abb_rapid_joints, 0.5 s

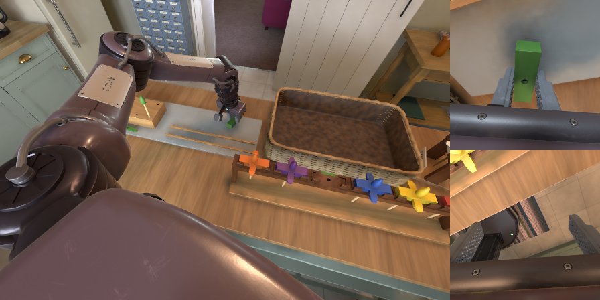R joints 140 50 -141 94 -80 29 122, 496 -364 1175, 0 0 -100, 0 -100 0, 110. L joints 87 46 -117 65 -47 3 115, 632 375 922, 29 1 -96, -2 100 0, 25. Torso joints 838. Base. Head 36 54. Camera 116 43 1542, 47 35 -81, 59 -80 0
T_ROB_R: MoveAbsJ [140.1,50.4,-140.6,93.7,-79.9,28.6,122.2], vmax, fine, tool0;
T_ROB_R: g_MoveTo 110.0;
T_ROB_L: MoveAbsJ [87.4,45.5,-117.3,65.1,-46.7,2.9,115.5], vmax, fine, tool0;
T_ROB_L: g_MoveTo 25.2;
Set_torso [838.1];
Set_base [0.0,0.0,0.0];
Set_head [36.4,54.2];

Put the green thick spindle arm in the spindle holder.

T_ROB_R: MoveAbsJ [140.0,50.4,-140.6,93.7,-79.8,28.5,122.3], vmax, fine, tool0;
T_ROB_L: MoveAbsJ [98.6,49.2,-116.7,83.9,-54.0,0.6,114.0], vmax, fine, tool0;
T_ROB_L: g_MoveTo 0.1;
Set_torso [838.9];
Set_base [-0.1,0.0,0.0];
